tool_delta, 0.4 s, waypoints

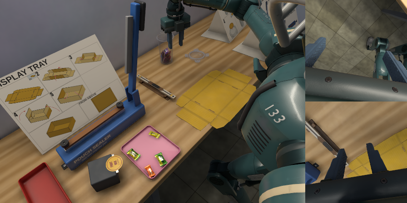R 57 445 785, -1 100 1, 93 1 36, 39. L -115 461 -18, 0 100 0, 31 0 95, 110. Base. Camera 630, -7 71 70, 100 9 0

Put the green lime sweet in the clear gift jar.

R355481515499498497500 L500500500
